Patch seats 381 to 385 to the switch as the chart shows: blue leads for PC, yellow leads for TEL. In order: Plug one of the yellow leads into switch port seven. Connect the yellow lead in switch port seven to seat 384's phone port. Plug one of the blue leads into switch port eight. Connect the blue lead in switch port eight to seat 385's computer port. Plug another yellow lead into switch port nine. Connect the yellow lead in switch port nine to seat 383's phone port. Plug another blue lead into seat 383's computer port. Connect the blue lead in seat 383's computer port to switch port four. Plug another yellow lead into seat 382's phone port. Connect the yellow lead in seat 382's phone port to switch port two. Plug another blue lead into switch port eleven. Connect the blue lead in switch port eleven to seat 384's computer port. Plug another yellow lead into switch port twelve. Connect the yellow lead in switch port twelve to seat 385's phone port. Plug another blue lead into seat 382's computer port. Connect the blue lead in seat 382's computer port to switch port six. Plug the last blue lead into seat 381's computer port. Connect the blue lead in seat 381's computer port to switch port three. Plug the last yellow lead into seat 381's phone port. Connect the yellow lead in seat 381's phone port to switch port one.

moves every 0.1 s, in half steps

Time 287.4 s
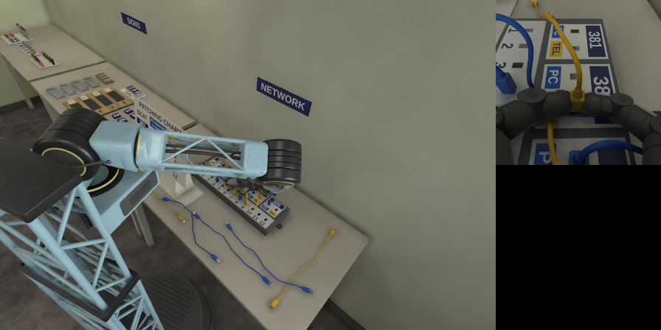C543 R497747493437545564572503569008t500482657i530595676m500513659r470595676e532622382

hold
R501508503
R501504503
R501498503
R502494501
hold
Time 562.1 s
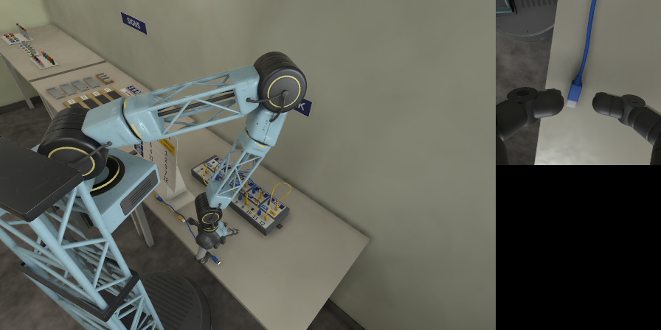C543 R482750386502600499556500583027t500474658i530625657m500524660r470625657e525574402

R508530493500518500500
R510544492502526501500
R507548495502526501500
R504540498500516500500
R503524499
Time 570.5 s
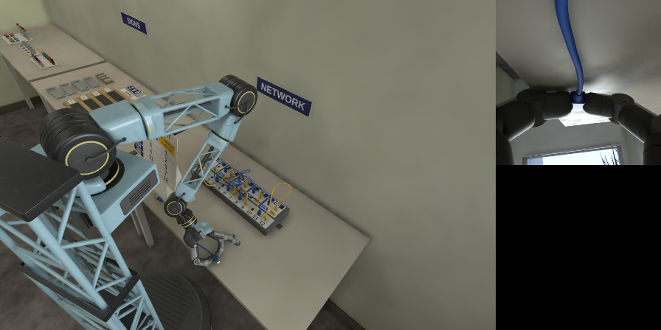C543 R486759384555573460570486570008t500482655i530618663m500514659r470602673e500617461

R502486497r500493504
R505458496492504502500e500450504
R516426496491510499500r500496502
R528404500495518497500e507374488
R538400502497524494500e506362478
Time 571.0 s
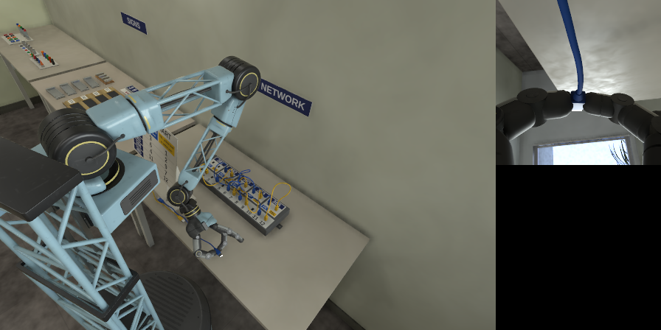C543 R490743384552572453576486564008t500483656i530604673m500514659r470595676e501601460

R541404501498528492500e499364474
R541408505497526494500e486366476
R539408513496524495500e474368478
R536408518494522494500e465372480
R532408525495518497500
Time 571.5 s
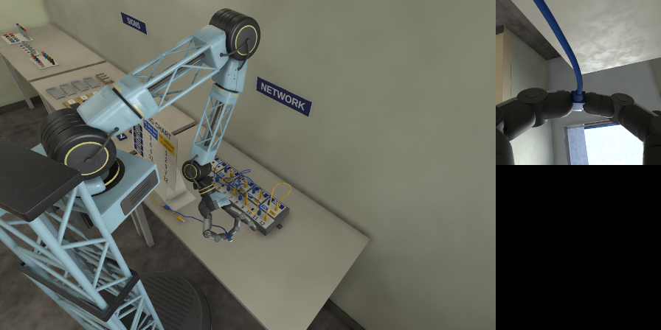C543 R499718386544567441587483546008t500483656i530604673m500514659r470595677e497565453

R529410529493516500500
R528406535494514503500
R527404541494512503500e450390459
R525404549496508502500e452396451
R523404553496506502500
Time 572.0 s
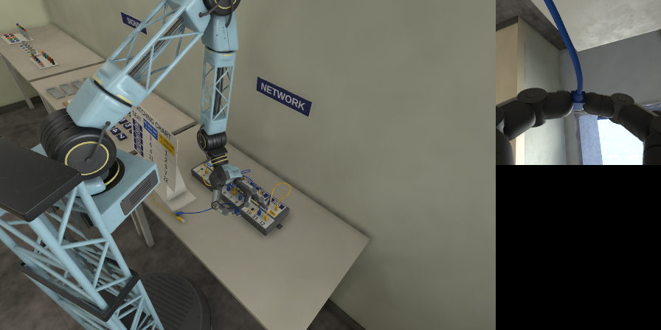C543 R506693397536566435592487538008t500483656i530604673m500514659r470595676e484534443

R518402557501504503500
R513402561504502500500
R510404562510498499500
R507408567514494496500
R504410569519490495500
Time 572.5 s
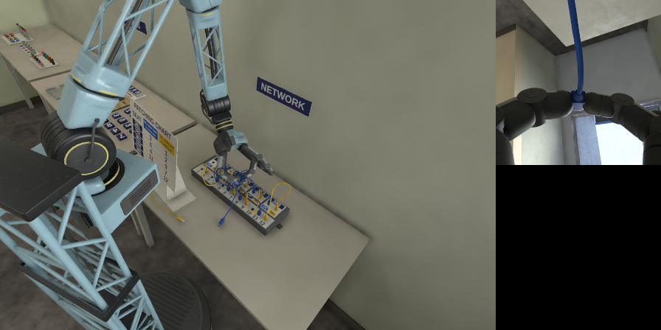C543 R509668414538572441591483538008t500483656i530604673m500514659r470595676e466510428

R498412571522486494500
R494416573525484494500
R490422577527480493500
R485430586528476496500
R480436590525472496500
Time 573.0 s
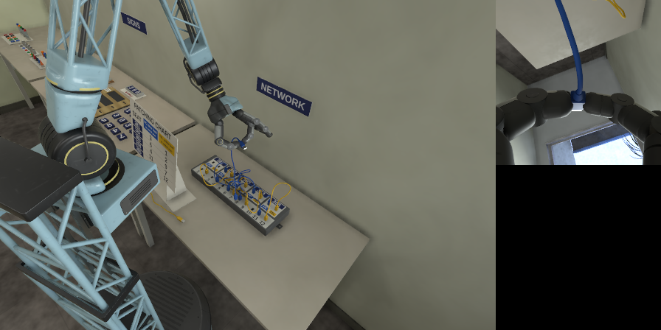C543 R507647435550580467582469548008t500483656i530604673m500514659r470595676e443493410

R476444593524468498500
R472454595522466499500
R469462597521464500500
R467468601520464502500
R464474602517462503500
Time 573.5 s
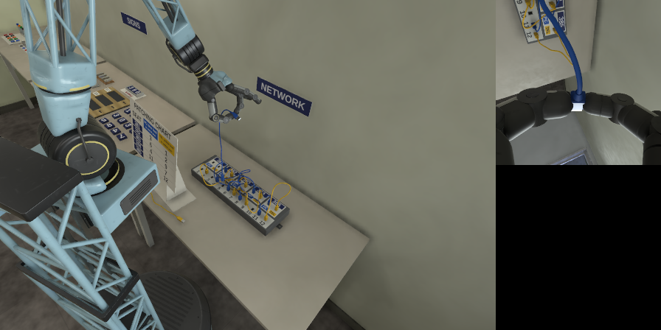C543 R499636462555583499564458565008t500483656i530604673m500514659r470595676e429487400

R461480602516460505500
R458486603515462506500
R459488601512466507500
R457494605511470509500
R456500604512474512500
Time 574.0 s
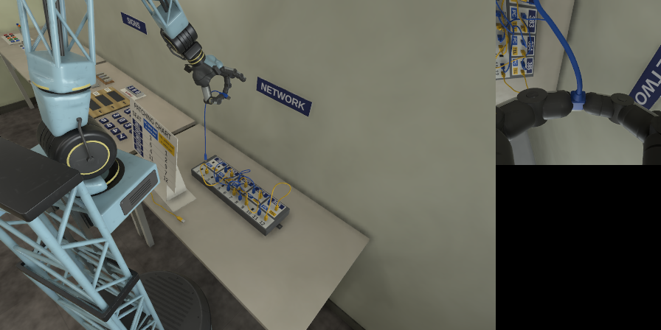C543 R487633490547585524544454577008t500483656i530604673m500514659r470595676e427487401

R452504602511478513500
R453508596508484514500
R467508564506490510500
R489506526
hold
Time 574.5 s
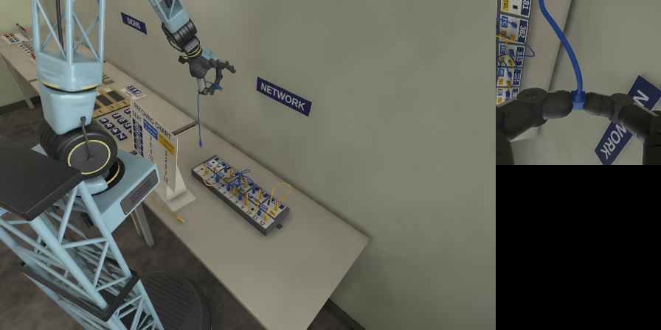C543 R479634506538587532540453579008t500483656i530604673m500514659r470595676e432489407

hold
R500502500
hold
R496500502
R483506529501500505500
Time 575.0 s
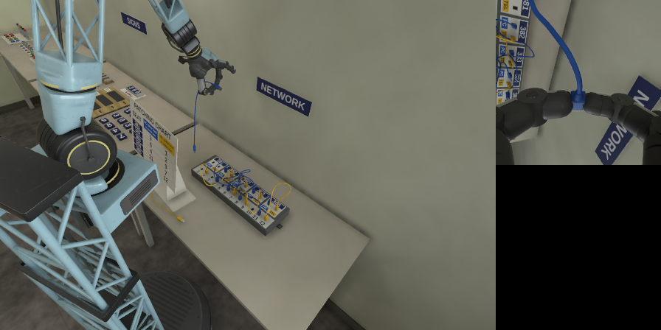C543 R479634507537587533540453578008t500483656i530604673m500514659r470595676e432489408

R462514568504500514500
R449522595505502519500
R443526598504504521500
R439528592504508521500
R439530589506514522500
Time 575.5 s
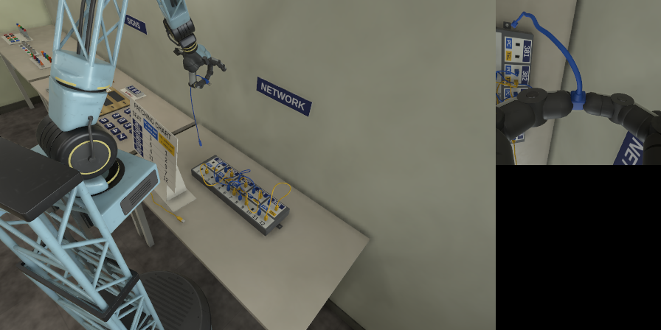C543 R465641530524591534552458575008t500483656i530604673m500514659r470595676e443496421

R436534590507516523500
R435538587508514521500e516542572
R435542583509512519500e505542570
R435544580510510518500e501542570
R433548579512506516500e494544570
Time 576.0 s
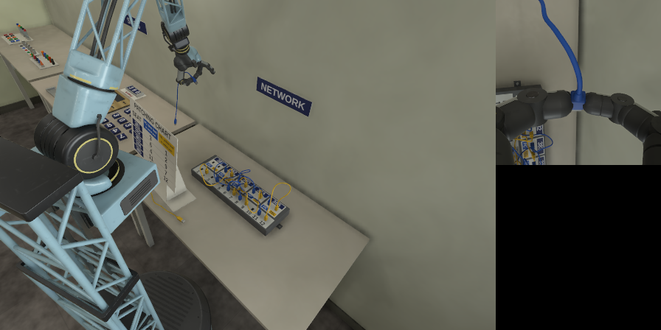C543 R447652553512592538567464565008t500483656i530604673m500514659r470595676e447508440

R434552577513502514500e485544570
R433558572512498512500e475544571
R432560565513496510500e466542570
R432566560514490508500e457544570
R436574553514486508500e448548569
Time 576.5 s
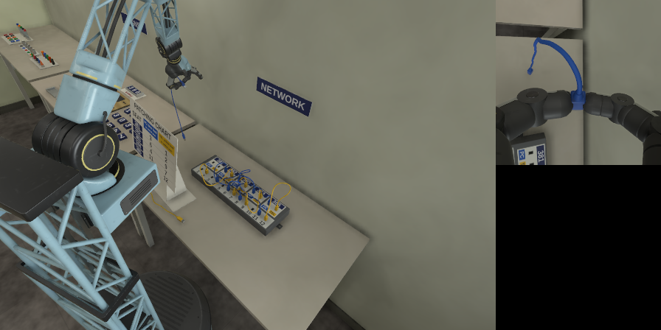C543 R429668571501588547568465564008t500483656i530604673m500514659r470595676e441520459

R457586538515484511500
R485598517514484515500
R527594486513486521500
R561582459511490525500
R581566441509494524500
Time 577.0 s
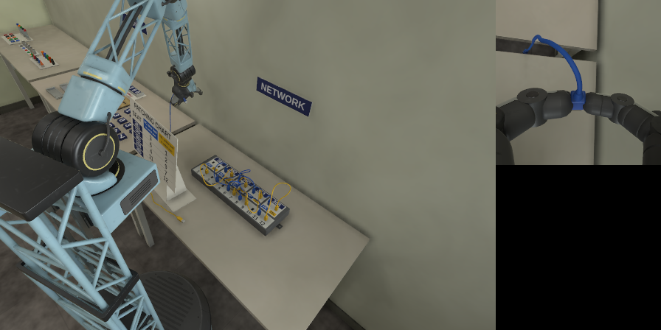C543 R432691570482582555566469568008t500483656i530604673m500514659r470595676e445535471

R586556432507498523500
R585550429505498524500
R584548427502498524500e629550457
R584546424502498524500
R578546418502496524500
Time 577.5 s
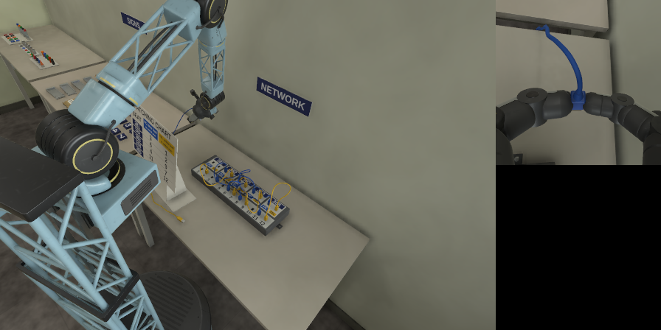C543 R453704552465574557571481568008t500483656i530604673m500514659r470595676e473547463

R569546413501494526500
R566544411500494528500
R560544405500494528500
R552544403498492527500
R546552406497492526500e554564478
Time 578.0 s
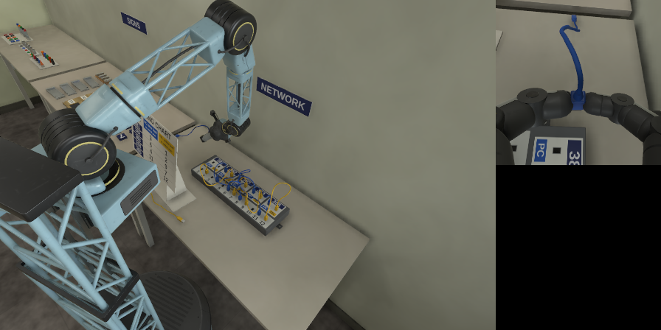C543 R468715527445564554569498572008t500483656i530604673m500514659r470595676e494560453

R540562415497492526500e550578485
R527584442497494517500e542590495
R514600471499496509500e531602506
R502596492
R500576500
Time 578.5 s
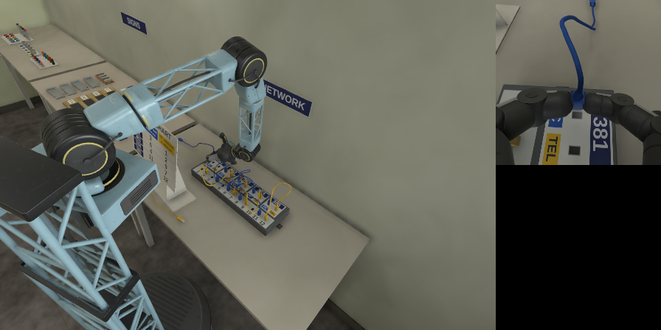C543 R472738517436557551566506575008t500483656i530604673m500514659r470595676e504584453

R500542500
R500516500499502497500
hold
hold
hold
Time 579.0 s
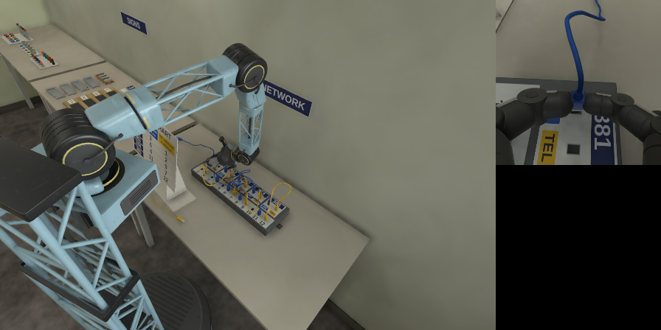C543 R472741517437558552567506574008t500483656i530604673m500514659r470595676e505589453

R498504499499502497500
R496508500498504496500
R496508500
R499506502
R499508502
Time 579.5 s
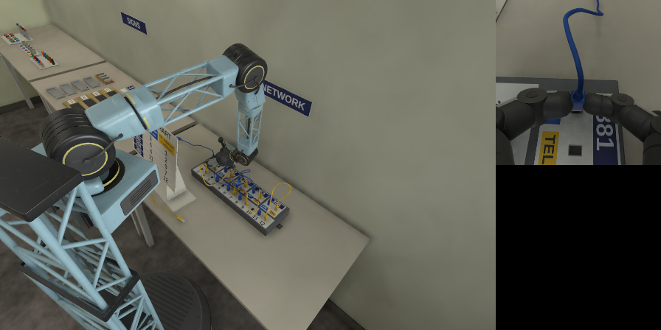C543 R472743517439560552568506573008t500483656i530604673m500514659r470595676e505589453

R499508502
R500510500
R500508500501500498500
hold
hold
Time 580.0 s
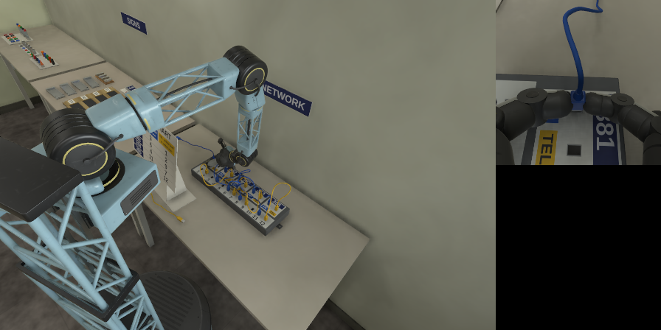C543 R472745517440560552568505573008t500483656i530604673m500514659r470595676e505591453

hold
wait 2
R497504501
R497508501
R497510501
R497510501
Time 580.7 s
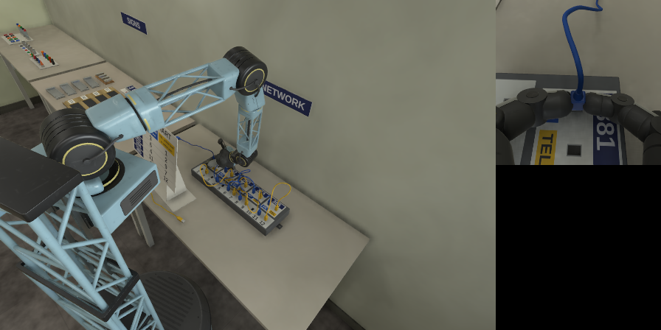C543 R472746517440560552568505573008t500483656i530604673m500514659r470595676e505592453

hold
hold
hold
R497510501
R497512501
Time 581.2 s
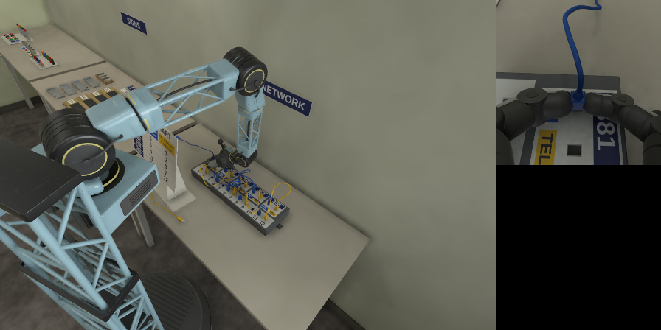C543 R472746517440560552568505573008t500483656i530604673m500514659r470595676e505592453

R500512500
hold
hold
hold
Rt500515492m500476485
Ri500504498
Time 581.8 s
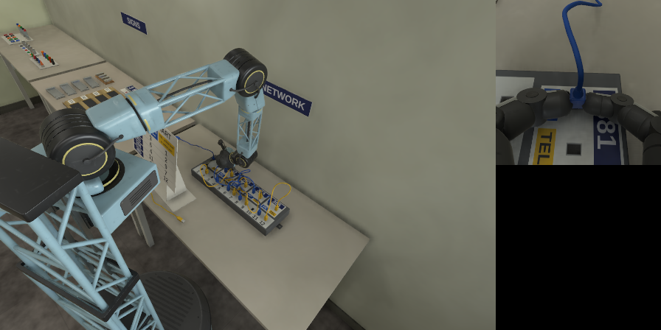C543 R472747517440560552568505573008t500482657i530604673m500514659r470595676e505593453

Rt500511494m500481489r500507497
Rt500503498i500512491m500494496r500517491
Rt500497501i500517487m500504501r500522486
Rt500496501m500506501r500518488
Rt500496502i500511491m500506502r500514489
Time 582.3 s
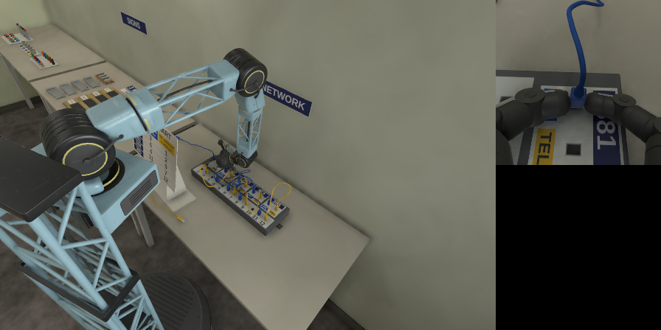C543 R472747517440560552568505573013t500480657i530620661m500516659r470615665e505593453

Rm500505501r500510492
Rt500497501m500502500
hold
Rm500499500
R498498499
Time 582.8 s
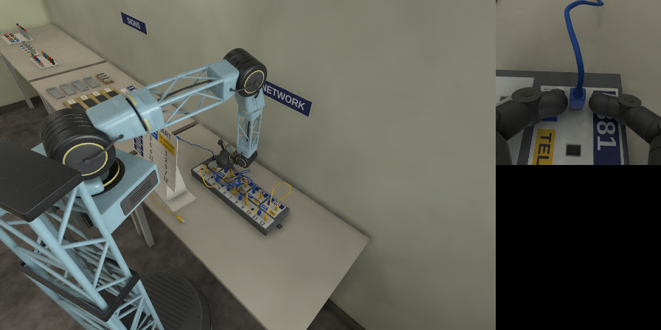C543 R472747517440561552568505573020t500477658i530624657m500520660r470624657e505593454

R498486499
R498470499
R497464501t500500501
R497468501t500501500e492468502
R497482501
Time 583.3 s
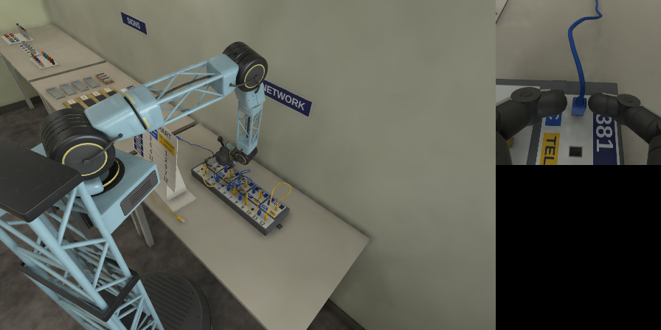C543 R471741517440560552568505573020t500477659i530624657m500520660r470624657e505587453

hold
hold
hold
Rt500503500m500497500
Rt500505500m500495500
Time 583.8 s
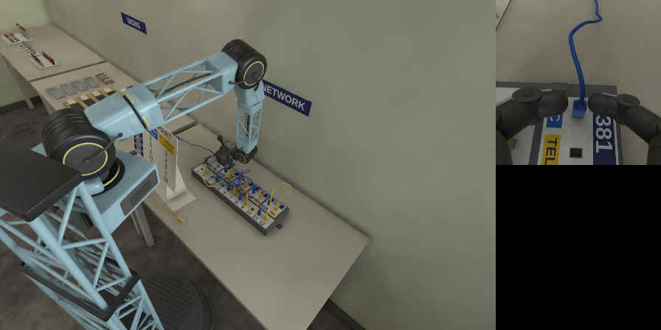C543 R471740517439560552568505573017t500479658i530624657m500519660r470624657e504586453

Rm500495500
Rt500505500m500495500
Rm500495500
Rt500504500m500495500
Rt500504499m500495500
